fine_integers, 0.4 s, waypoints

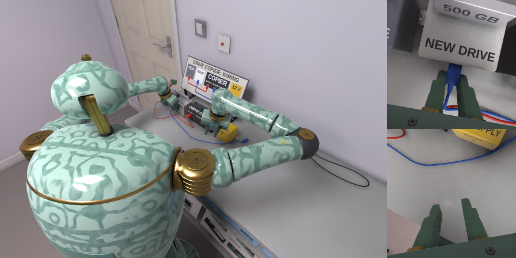R 426 -232 139, 15 22 -96, 1 -98 -22, 30. L 687 14 47, 28 -19 -94, -57 -83 0, 17. Base. Camera -221 -322 779, 71 18 -68, 20 -98 -5
42624,-23249,13858,-29137,119,-2244,2981,68686,1381,4722,28615,-8858,5070,1682,0,0,0

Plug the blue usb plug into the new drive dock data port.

42620,-23216,13839,-29101,213,-2284,2981,68579,1358,4675,28570,-8934,5001,2982,-25,12,4
